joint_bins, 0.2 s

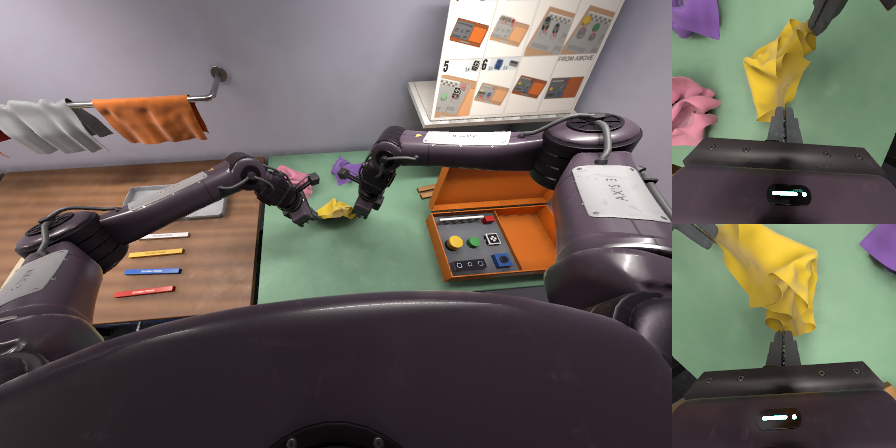R joints 81 35 -106 93 -60 -8 85, 484 -120 82, 6 13 -99, 87 -48 -1, 2. L joints 58 35 -79 93 -58 -16 61, 483 25 91, 13 -41 -90, -96 -28 -1, 2. Torso joints 797. Base. Head -6 62. Camera 121 -7 709, 47 -5 -88, -10 -99 0

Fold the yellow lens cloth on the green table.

138 134 122 136 131 138 109 10 133 135 131 141 116 132 132 1 128 128 128 128 128 128
